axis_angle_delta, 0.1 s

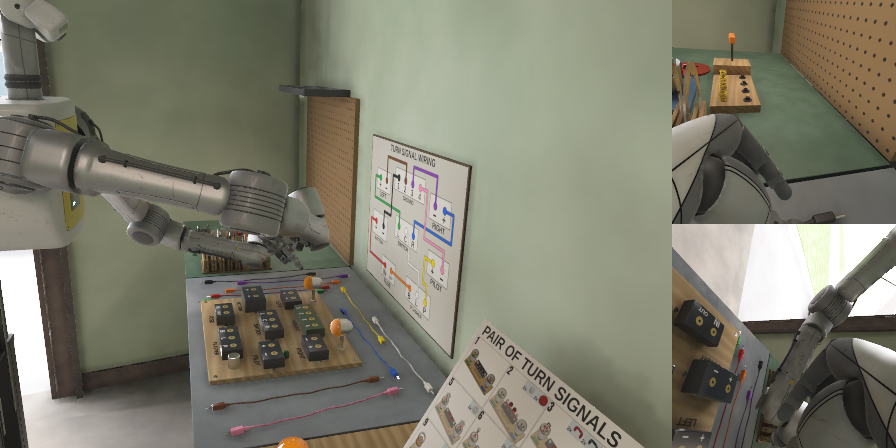R 597 127 228, 38 60 -70, -85 53 0, 14, tips 15 29 134, 16 71 135, 7 47 80, -11 43 71. L 724 481 47, 65 1 -76, 1 -100 0, 10, tips 15 -32 134, 16 -69 135, 7 -47 80, -11 -43 71. Base. Camera 337 -1220 680, 28 92 -27, 96 -28 3

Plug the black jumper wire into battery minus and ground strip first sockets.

right position: 0.0 0.0 0.1; gripper: 1.4; thumb: 0.0 0.0 0.0; index: -0.1 0.0 0.0; middle: 0.0 0.0 0.0; ring: 0.0 0.0 0.0
left position: 1.1 0.0 -0.7; gripper: 1.0; thumb: 0.0 0.0 0.0; index: 0.0 0.0 0.0; middle: 0.0 0.0 -0.1; ring: 0.1 0.0 0.0
base: 0.0 0.0 0.0
